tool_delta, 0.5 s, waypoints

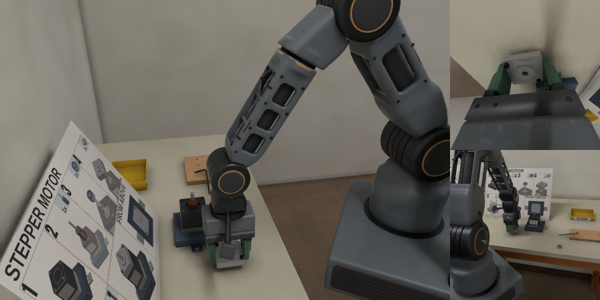R 4 530 564, 1 100 0, -99 1 -17, 57. Base. Camera 560, 0 47 88, 100 1 0

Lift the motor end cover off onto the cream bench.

R499502515500500500516 B500500500
